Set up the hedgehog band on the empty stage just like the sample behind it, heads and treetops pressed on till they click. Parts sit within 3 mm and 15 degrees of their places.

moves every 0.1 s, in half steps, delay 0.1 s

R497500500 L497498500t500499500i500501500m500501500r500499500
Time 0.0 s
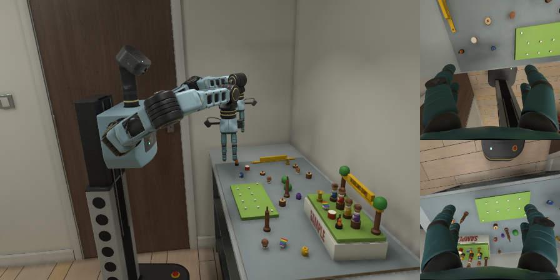C518 R514595514500600500504500600112t519434631i519566631m481566631r481434631e464540455 L529592595500600500496500400112t519566631i519434631m481434631r481566631e474549648

R489500488 L497496500t500488500i500512500m500512500r500488500
R475498472 L497488500t500488500r500488500
R459498451 L497478500t500489500i500511500m500511500r500489500
R447498435 L496466498t500489500i500511500m500511500r500489500
R438500422 L497464497t500489500i500511500m500511500r500489500
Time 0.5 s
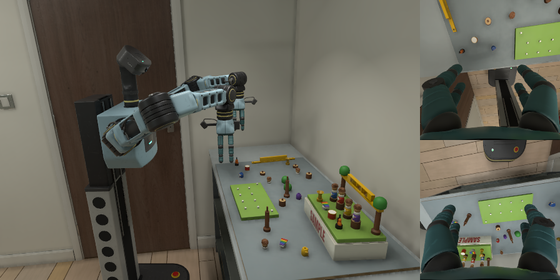C518 R509595508500600500504500600112t519434631i519566631m481566631r481434631e461540450 L529590596500600500496500400090t519552631i519447631m481447631r481553631e474548647

R430500413 L497466497t500489500i500511500m500511500r500489500
R424500407 L497478500t500489500i500511500m500511500r500489500
R419498401 Lt500489500i500511500m500511500r500489500
R416498398 Lt500489500i500511500m500511500r500489500
R415500396 L499498501t500488500i500511500m500511500r500489500
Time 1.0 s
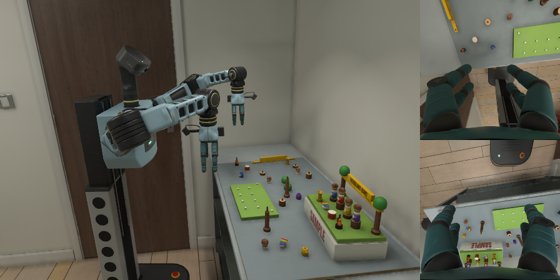C518 R492594487501600501504499600112t519434631i519566631m481566631r481434631e440551431 L529585595500600500496500400052t519533632i519464632m481464632r481536632e473546646

R418500399 Lt500495500i500512500m500512500r500488500
R420500402 Lt500494499i500506499m500506499r500494499
R426500408 Li500506499m500506499r500494499
R431500417 Lt500494499i500507498m500507498r500493498
R439500429e429556496 Lt500488496i500518494m500518494r500482494e501502499
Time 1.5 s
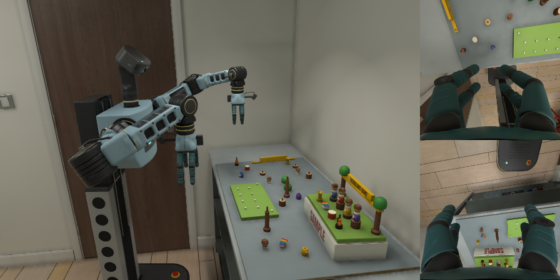C518 R477595468501600501504499600112t519434631i519566631m481566631r481434631e422567424 L529585595500600500496500400032t519524631i519475631m481475631r481525631e474546646

R448500439e432528502 Lt500496499i500507499m500507499r500493499e500502500
R460498453e442506501 Lt500504502i500496502m500496502r500504502
R475496472
Lt500504501
hold
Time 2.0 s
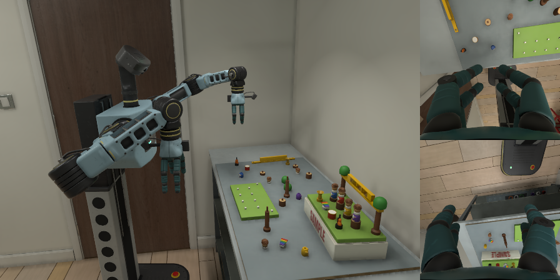C518 R468595457500600501504499600112t519434631i519566631m481566631r481434631e408574424 L529585595500600500496500400028t519522631i519478631m481478631r481522631e474546646

hold
R499500501
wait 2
L496498501
R497498503 L494498503
hold
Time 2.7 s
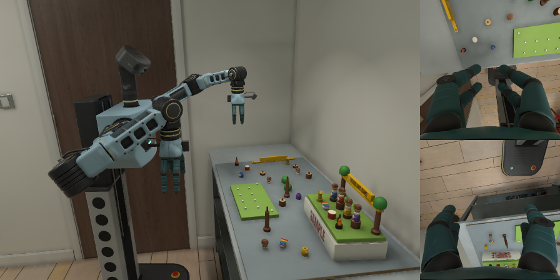C518 R468595457500600500504500600112t519434631i519566631m481566631r481434631e408574424 L529585595500600500496500400029t519523631i519478631m481478631r481522631e474546646

hold
R496498501
hold
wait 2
B502498495
B505494485
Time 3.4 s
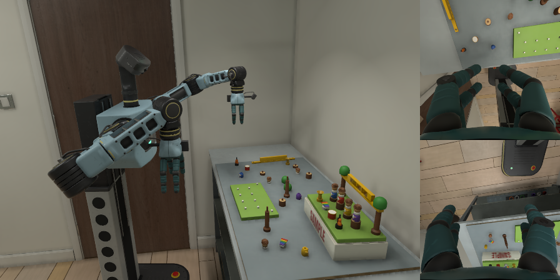C518 R468595457500600500504500600112t519434631i519566631m481566631r481434631e407574424 L528585595500600500496500400029t519523631i519477631m481477631r481522631e474546646

B508489472
B511484460
B515480449
B518477440
B519474433
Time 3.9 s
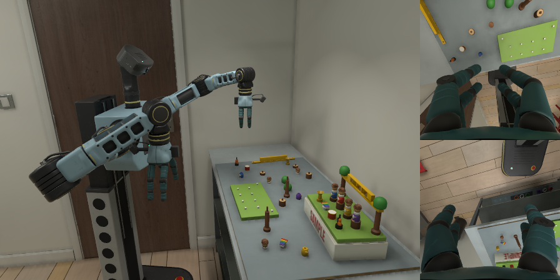C518 R459594440500600500518500598112t519434631i519566631m481566631r481434631e392574415 L539585568500600500482500402029t519523631i519477631m481477631r481522631e495546623

B520471428
B521470425
B521470424
B520471426
B519472431
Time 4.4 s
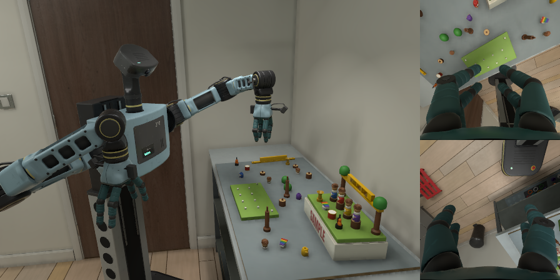C518 R435595411500600500545500589112t519434631i519566631m481566631r481434631e364574406 L548585512500600500455500411029t519523631i519477631m481477631r481522631e520546577

B518475437
B516479445
B513483456
B510487467
B506492479
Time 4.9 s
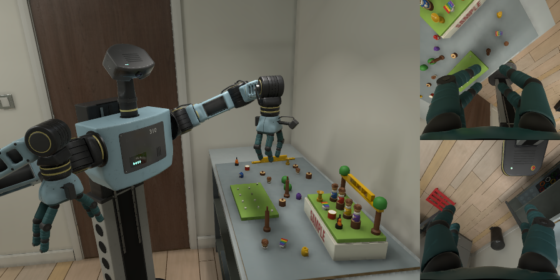C518 R412595394500600500562500578112t519434631i519566631m481566631r481434631e343574404 L543585470500600500438500422029t519523631i519477631m481477631r481523631e530546542

B502497491
hold
hold
hold
hold
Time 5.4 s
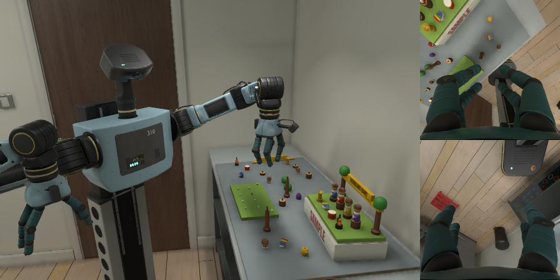C518 R409594393500600500564500576112t519434631i519566631m481566631r481434631e342574404 L542585466500600500436500423029t519523631i519477631m481477631r481523631e530546539

hold
hold
hold
hold
hold
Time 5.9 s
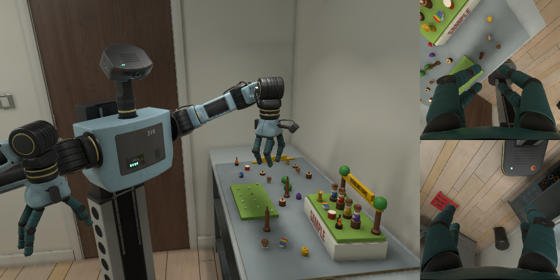C518 R409595393500600500564500576112t519434631i519566631m481566631r481434631e342574404 L542585465500600500436500424029t519523631i519477631m481477631r481523631e530546539

hold
L500494503
L498494504500496500500
L497508511500488500500
L495532518500478500500
L493572528500466500500
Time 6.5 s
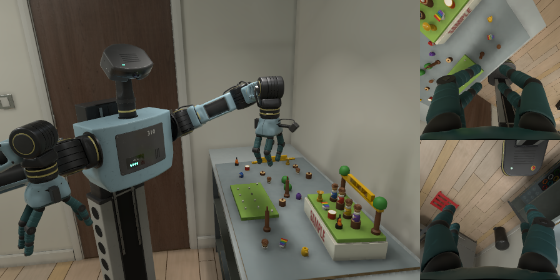C518 R409595393500600500564500576112t519434631i519566631m481566631r481434631e342574404 L542585466500600500439500421029t519523631i519477631m481477631r481523631e530547540

L493608534500456500500
L491634538500450500500
L491644541500446500500
L489646539500446500500e508546539
L491644538499448501500e505542533
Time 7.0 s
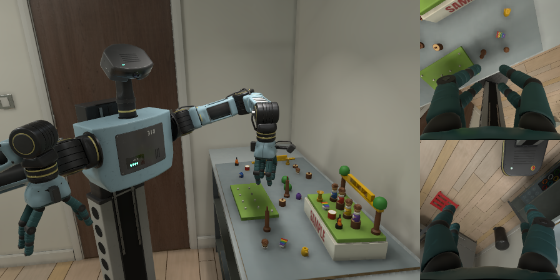C518 R409595393500600500564500576112t519434631i519566631m481566631r481434631e342574404 L541610473500600501469501405029t519523631i519477631m481477631r481523631e533557549

L491634532499458501500
L494622524500468500500
L495608515500480500500
L498596510
L498584504
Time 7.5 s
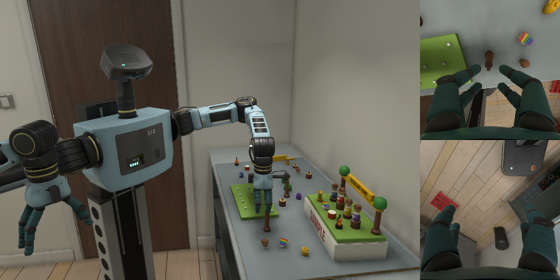C518 R409594393500600500564500576112t519434631i519566631m481566631r481434631e342574404 L540636478500600501495501400029t519523631i519477631m481477631r481523631e534564552

L498572504
L500556503
L500538503
L499520501
L499508501499500499500
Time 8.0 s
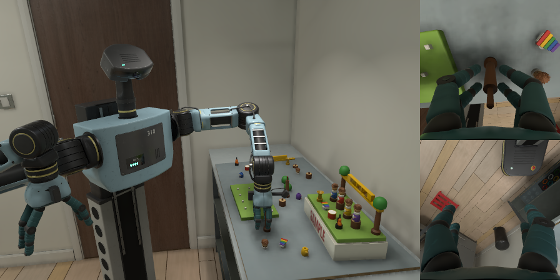C518 R409595393500600500564500576112t519434631i519566631m481566631r481434631e342574404 L539652478499600501496501400029t519523631i519477631m481477631r481523631e535570549

hold
hold
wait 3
L500498503t500496500i500505500m500505500r500495500
hold
Lt500496500i500505500m500505500r500495500
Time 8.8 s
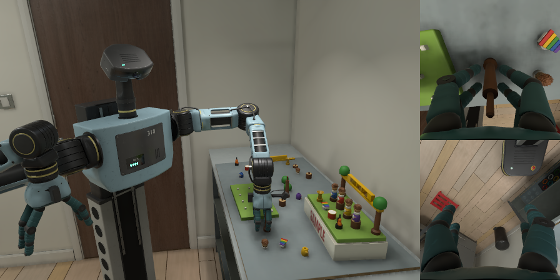C518 R409595393500600500564500576112t519434631i519566631m481566631r481434631e342574404 L539652478500600500496500400025t519521631i519479631m481479631r481521631e535570550

Lt500496500i500505500m500505500r500495500
Lt500496500i500505500m500505500r500495500
Lt500496500i500505500m500505500r500495500
L499498501t500496500i500505500m500505500r500495500
Lt500498499i500505498m500504498r500496498
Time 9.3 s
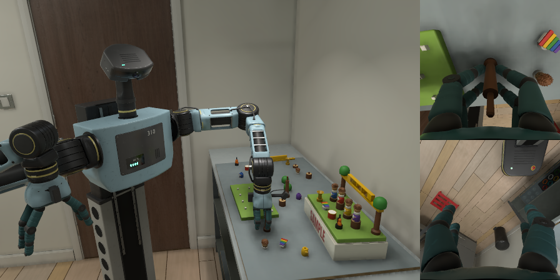C518 R409595393500600500564500576112t519434631i519566631m481566631r481434631e342574404 L539652478500600500496500400014t519515631i519486632m481487631r481513631e535570550

Lt500493497i500513494m500511495r500489495
Lt500487494i500521489m500518490r500482490
L500496503500498500500t500486494i500521489m500517491r500483491
L501490504500494500500t500485494i500521490
L505482514500482500500t500486494m500514493r500486493
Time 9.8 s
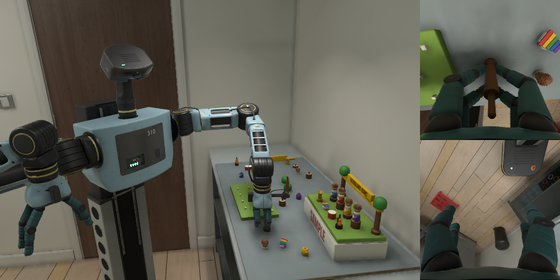C518 R409595393500600500564500576112t519434631i519566631m481566631r481434631e342574404 L539652478500600500497500400010t519514630i519488631m481494628r481505628e535570550

L510474526500464500500
L518472541500440500500i500522489e494488538
L527472554500420500500e489488553
L533474564500406500500e486490559
L537478569500400500500
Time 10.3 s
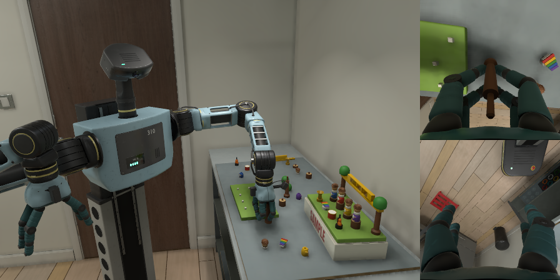C518 R409595393500600500564500576112t519434631i519566631m481566631r481434631e342574404 L543647485500600500535500406010t519514630i519488631m481495628r481505628e533568559

L536482564500406500500
L531492555500420500500
L522500542501442499500
L513506526503464500500
L506508513
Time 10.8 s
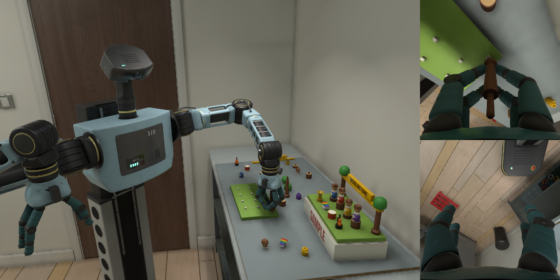C518 R409594393500600500564500576112t519434631i519566631m481566631r481434631e342574404 L550644497500600500582500443010t519514630i519488631m481495628r481505628e530568569

hold
L500502503500498500500
hold
hold
hold
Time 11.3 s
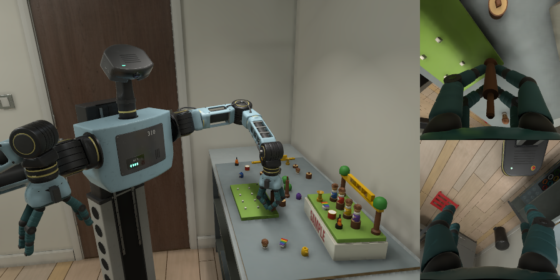C518 R409594393500600500564500576112t519434631i519566631m481566631r481434631e342574404 L551645498500600500585500447010t519514630i519488631m481495628r481505628e530569569

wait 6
L497500500
L497502500
L497504500
L499506501
L499508501
L499510501
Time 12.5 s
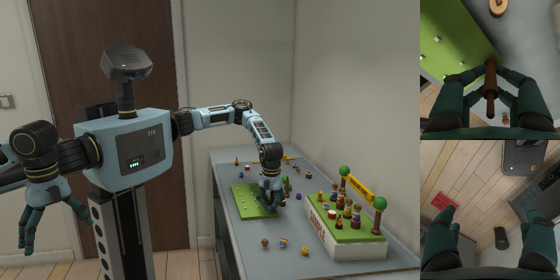C518 R409595393500600500564500576112t519434631i519566631m481566631r481434631e342574404 L551646498500600500585500447010t519514630i519488631m481495628r481505628e530569568

L499512501
L499498501
hold
hold
hold
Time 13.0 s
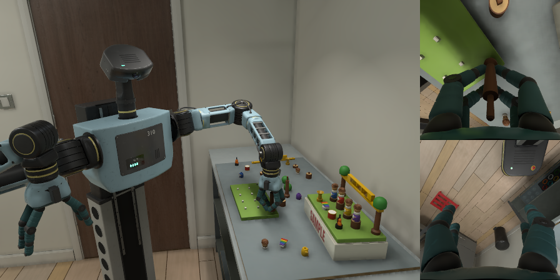C518 R409595393500600500564500576112t519434631i519566631m481566631r481434631e342574404 L551647498500600500585500447010t519514630i519488631m481495628r481505628e530569568

hold
L499500501
hold
L497502503500510500500
L496504504500520500500
